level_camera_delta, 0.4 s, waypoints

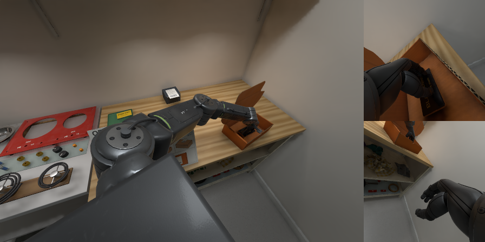R 431 574 -64, 11 98 17, 51 -20 84, 26, tips 13 20 104, 17 59 105, 4 58 105, -10 59 102, -23 61 92. L 419 600 461, 2 100 1, -84 2 -54, 39, tips 13 -21 105, 18 -70 107, 3 -76 105, -10 -82 102, -23 -83 89. Base. Head 55 48. Camera 1491, 0 74 67, 100 0 0

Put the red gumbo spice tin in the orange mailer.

R500500500500499500501t500499500i500500500m500500500l500500500 L500500500501499500535t500525499i500487499m500493500r500499500l500500500 B500500499 E499500
